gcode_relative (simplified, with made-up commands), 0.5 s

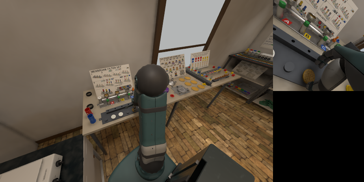R 440 -193 51, 0 0 -100, 88 -48 0, 51, tips 15 14 124, 24 80 126, 7 80 125. Base. Head -38 41. Camera 7 121 709, 60 -47 -65, -62 -79 0

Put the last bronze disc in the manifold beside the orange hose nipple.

G91 G1 X-1.7 Y4.4 Z-25.7 A-0.6 B-0.8 C0.5 S47.9
M100 (thumb) -0.1 0.3 0.0
M100 (index) -0.5 -2.2 0.0
M100 (middle) 0.0 -1.0 0.0
